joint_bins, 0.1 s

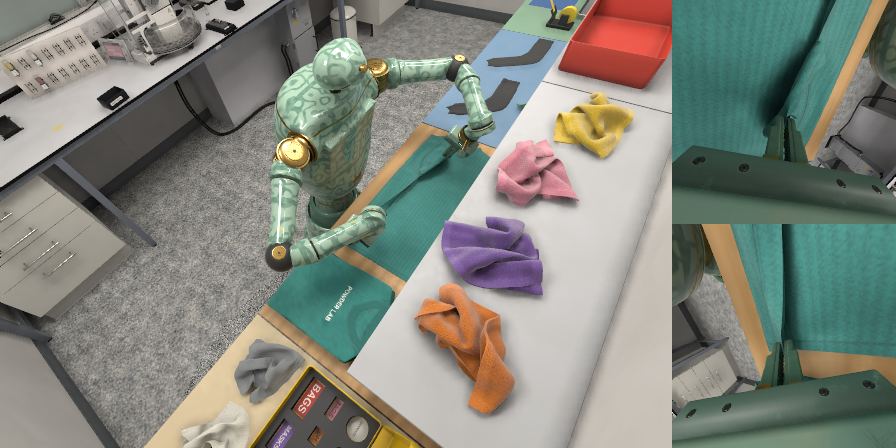R joints 69 60 -72 126 -130 127 -69, 310 -252 42, -45 1 -89, 89 0 -45, 4. L joints 95 48 -91 101 151 -127 10, 421 245 82, -46 1 -89, -89 0 46, 4. Torso joints 246. Base. Camera 733 -710 1054, -41 39 -82, 80 59 -12

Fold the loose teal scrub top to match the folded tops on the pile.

128 127 127 124 128 129 125 0 124 124 128 118 126 128 123 9 128 128 128 128
